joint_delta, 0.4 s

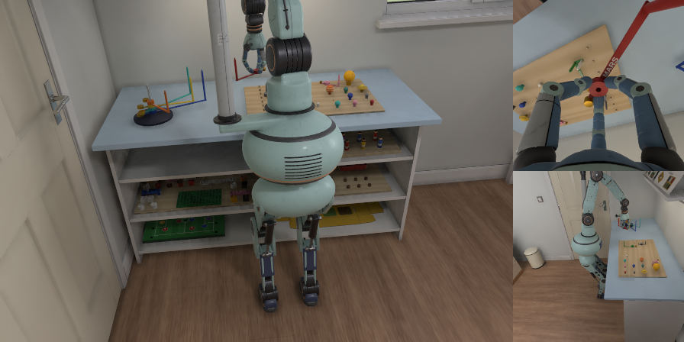R joints -10 8 130 -3 35 -21, 338 58 979, 0 -1 -100, 84 54 0, 23, tips 0 -19 146, 16 9 146, -18 11 146. Torso joints 291. Base. Camera -1275 254 1536, 84 -9 -54, -14 -99 -5

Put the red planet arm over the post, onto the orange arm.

R366542411487553539486t500515493i481489489m518487489
